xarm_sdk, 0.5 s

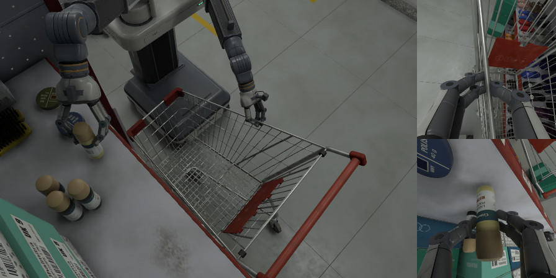R 600 -668 1285, 48 -43 -77, 67 74 1, 29, tips 0 -23 144, 12 23 146, -12 23 146. L 721 -130 855, 61 -15 -77, 4 -97 22, 0, tips 0 3 144, 12 -7 145, -12 -1 144. Camera 1051 -699 1974, -33 31 -89, 69 73 0
right.set_servo_cartesian([600.1, -668.5, 1285.1, 179.6, 40.0, 137.7])
right.set_gripper_position(193)
right.move_thumb(0.0, -22.6, 144.3)
right.move_index(11.5, 23.3, 146.0)
right.move_middle(-11.5, 22.9, 145.9)
left.set_servo_cartesian([721.2, -130.0, 855.0, 164.0, -36.3, 11.8])
left.set_gripper_position(0)
left.move_thumb(0.0, 3.1, 143.5)
left.move_index(11.5, -7.5, 144.5)
left.move_middle(-11.5, -0.7, 144.1)

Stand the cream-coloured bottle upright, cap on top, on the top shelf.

right.set_servo_cartesian([599.4, -668.9, 1274.1, 179.6, 40.0, 137.7])
right.set_gripper_position(91)
right.move_thumb(0.0, 3.4, 133.3)
right.move_index(11.5, 0.7, 138.1)
right.move_middle(-11.5, 2.2, 138.4)
left.set_servo_cartesian([720.7, -130.3, 855.7, 163.6, -36.3, 11.5])
left.move_thumb(0.0, -15.9, 132.5)
left.move_index(11.5, 14.5, 131.6)
left.move_middle(-11.5, 14.1, 134.8)
